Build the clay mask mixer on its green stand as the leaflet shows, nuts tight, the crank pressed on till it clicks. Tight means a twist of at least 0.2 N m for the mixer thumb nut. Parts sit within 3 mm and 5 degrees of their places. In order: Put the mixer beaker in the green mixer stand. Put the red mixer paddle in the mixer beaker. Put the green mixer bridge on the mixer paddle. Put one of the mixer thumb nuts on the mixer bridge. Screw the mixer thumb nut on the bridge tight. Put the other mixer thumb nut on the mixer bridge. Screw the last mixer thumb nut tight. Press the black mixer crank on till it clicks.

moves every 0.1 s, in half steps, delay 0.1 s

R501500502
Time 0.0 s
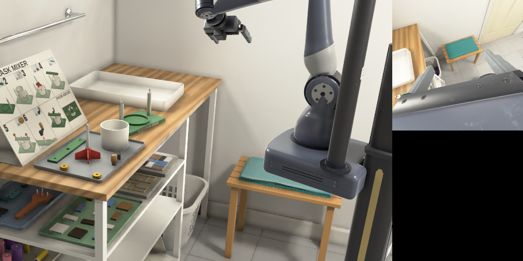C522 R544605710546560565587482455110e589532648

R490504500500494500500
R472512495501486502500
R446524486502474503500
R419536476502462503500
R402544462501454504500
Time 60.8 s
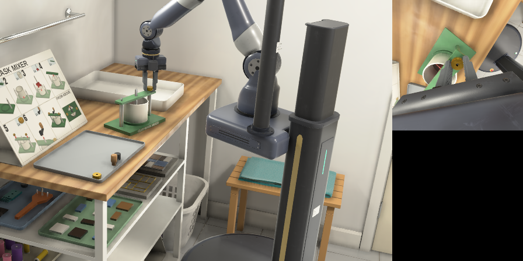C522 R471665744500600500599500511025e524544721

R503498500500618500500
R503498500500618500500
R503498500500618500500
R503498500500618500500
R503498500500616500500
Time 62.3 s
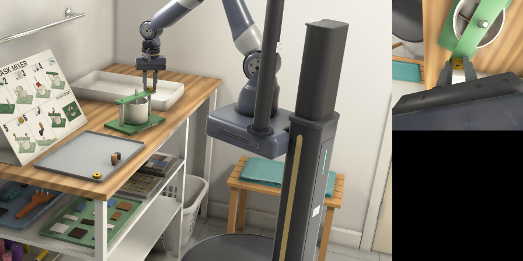C522 R471665744500600500400500505025e524544721

R503498500500616500500
R503498500501618502500
R503498500501616502500
R503498500500616500500
R503498500500616500500
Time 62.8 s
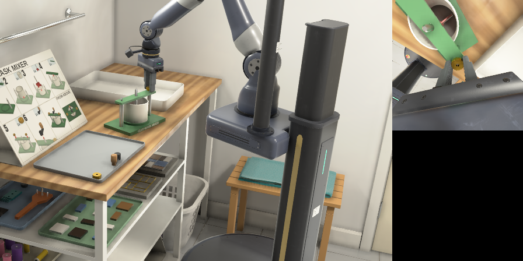C522 R471665744500600500459500591025e524544721

R503498500500610500510
R503498500500572500507
R502498499500532500500
hold
hold
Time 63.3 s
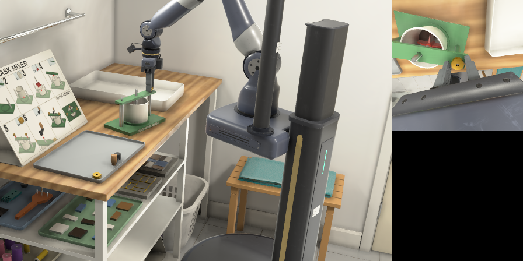C522 R471665744500600500515500599032e524544721

hold
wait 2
R503498500500452500500
R503498500500402500500
R503500500500386500500
R503500500500386500500
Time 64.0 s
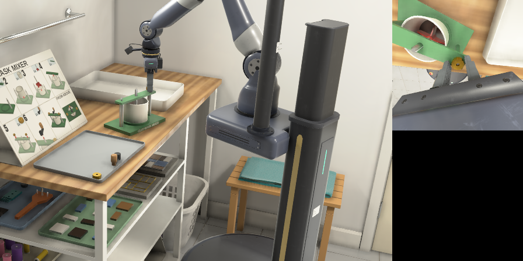C522 R471665744500600500468500595032e524544721

R503498500500382500500
R500498500500382500500
R500500500498382501500
R503500500497382500500
R503498500500384500500
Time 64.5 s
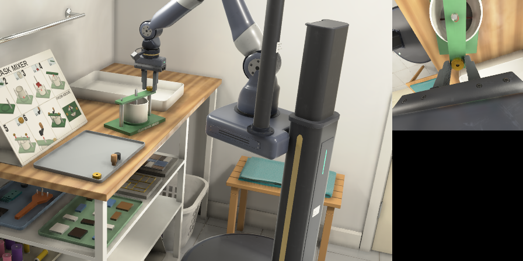C522 R471665744500600500401500515032e524544721

R503498500500384500500
R503498500500384500500
R503500500500384500500
R502500499500382500500
R502498499499382498500
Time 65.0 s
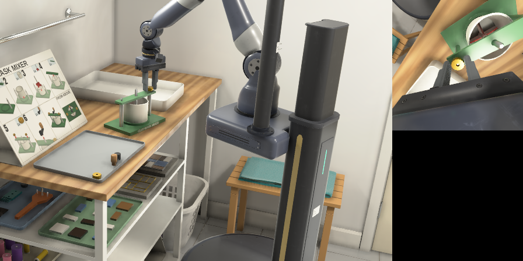C522 R471665744500600500441500419032e525544721

R501498502499382498500
R501498502500382500500
R503500500500384500500
R502498499500384500500
R502498499500382500500
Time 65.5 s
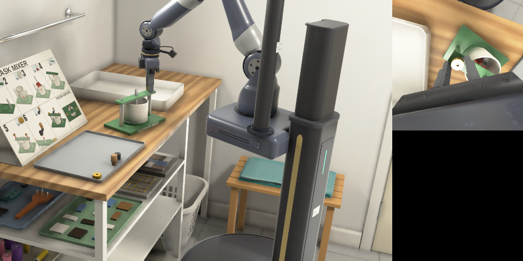C522 R471665744500600500545500411032e524544721

R503498500500382500500
R503500500500384500500
R501500502499384498500
R503500500499384498500
R503498500498384501500
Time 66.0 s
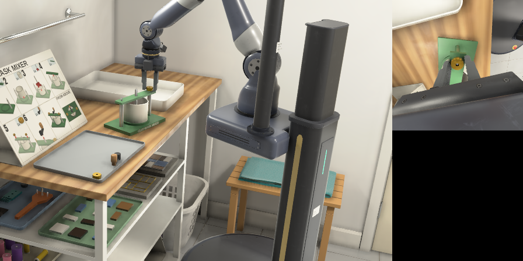C522 R471665744501600500600499501032e524544721

R503498500498384501500
R500498500500392500488
R500498500500428500500
R503498500500476500500
R503500500501540502500
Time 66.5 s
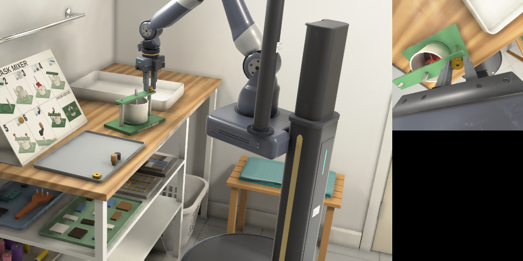C522 R471665744501600500564500577025e524544721

R503500500501592502500
R503498500500612500500
R503498500500616500500
R503498500500618500500
R503498500500616500500
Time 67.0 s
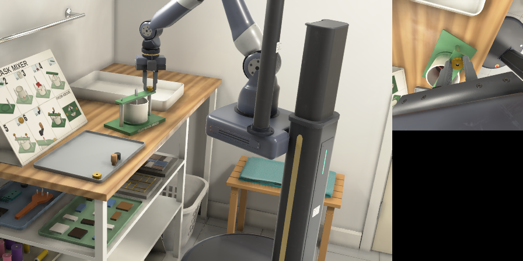C522 R471665744500600500600500499025e524544721

R503498500500616500500
R503498500500616500500
R503498500501618502500
R503498500501618502500
R503498500500618500500
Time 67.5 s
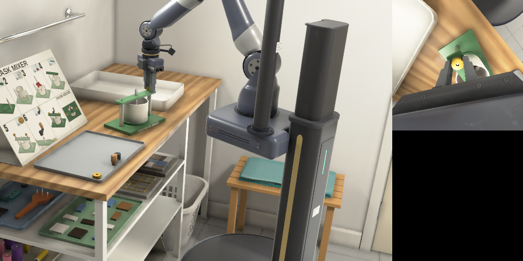C522 R471665744500600500545500411025e524544721

R503498500500616500500
R503498500500616500500
R503498500500618500500
R503498500500616500500
R503498500500616500500
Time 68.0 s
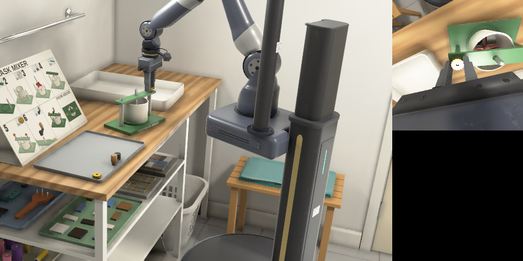C522 R471665744500600500440500420025e524544721

R503498500500616500500
R502498499502616499500
R502498499502618499500
R502498499501618502500
R502498499501618502500
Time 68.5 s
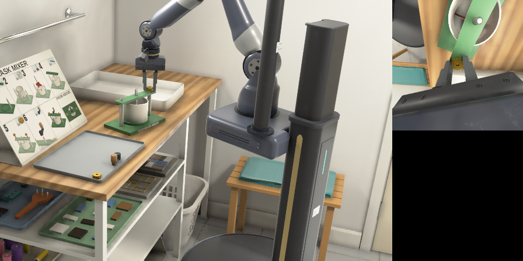C522 R471665744501600500401501516025e524544721

R502498499501618502500
R502498499500618500500
R502498499500616500500
R502498499501618502500
R502498499501608502510
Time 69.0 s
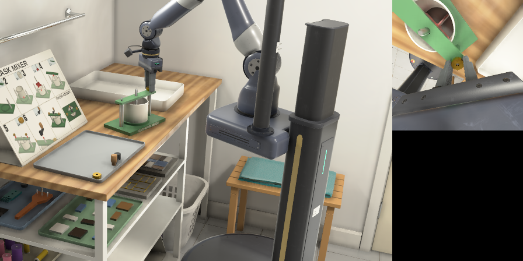C522 R471665744501600500470500596025e524544721

R502498499501572502507
R503498500500534500500
hold
hold
hold
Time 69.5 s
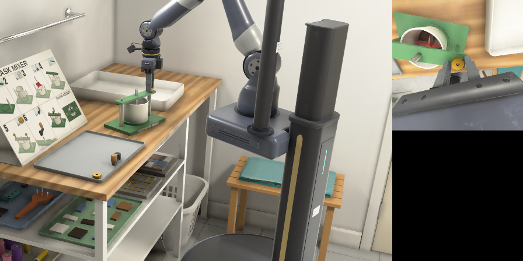C522 R471665744500600500515500599032e524544721

hold
hold
R502498499500452500500
R502498499500402500500
R501500502500386500500
R501500502500384500500
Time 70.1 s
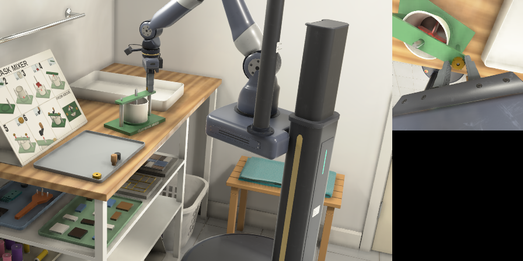C522 R471665744500600500458500591032e524544721

R503498500498384501500
R503498500497384500500
R503498500500384500500
R502500499500384500500
R502498499500382500500
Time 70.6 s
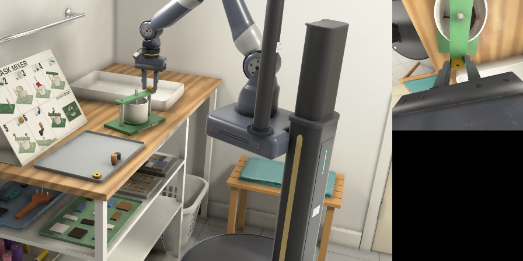C522 R471665744500600500400500505032e525544721

R501500502499382498500
R503498500499384498500
R503498500500382500500
R502498499498384501500
R502500499500384500500
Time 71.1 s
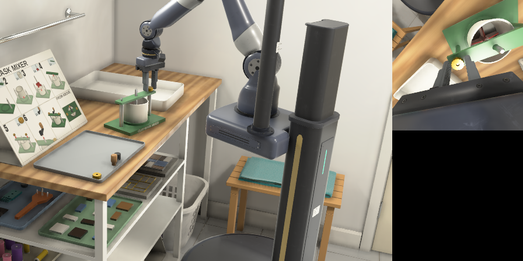C522 R471665744500600500451500413032e525544721

R501500502500384500500
R503498500500384500500
R503498500499384498500
R503498500499382498500
R501500502500384500500
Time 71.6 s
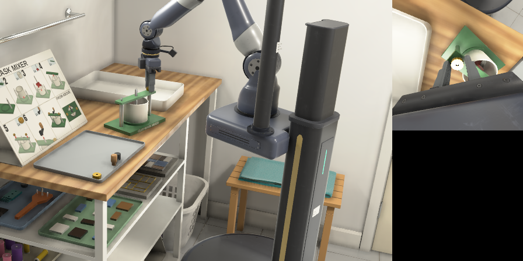C522 R471665744501600500556500417032e524544721

R501500502500384500500
R502498499500382500500
R502498499498384501500
R503498500498382501500
R503500500500384500500
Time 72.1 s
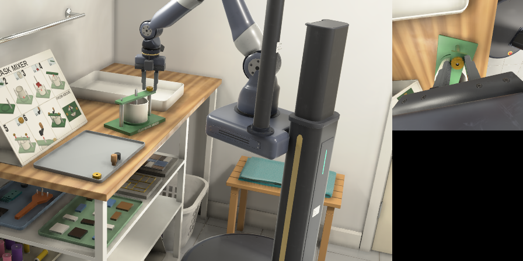C522 R471665744500600500599500512032e525544721

R502500499500384500500
R502500499500390500488
R501498502500426500500
R503498500500476500500
R501498502500540500500
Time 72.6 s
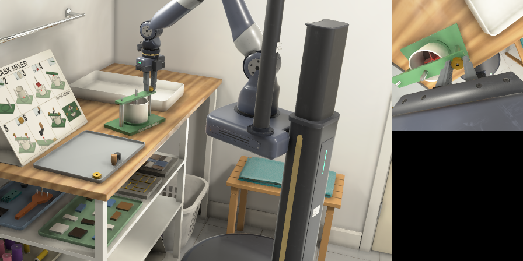C522 R471665744500600500564500576025e524544721

R501498502500590500500
R501498502501612502500
R501498502501618502500
R503498500501618502500
R503498500500616500500
